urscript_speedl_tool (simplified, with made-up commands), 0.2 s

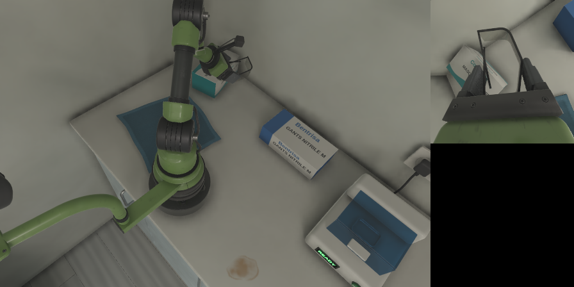R 90 661 738, 63 70 34, 38 11 -92, 70. Camera 809, 5 83 55, 100 -6 0

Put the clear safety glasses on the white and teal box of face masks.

speedl(in_tool([-0.012, -0.187, 0.025, 0.79, 0.09, -0.97]), a=5)
rq_move(81)
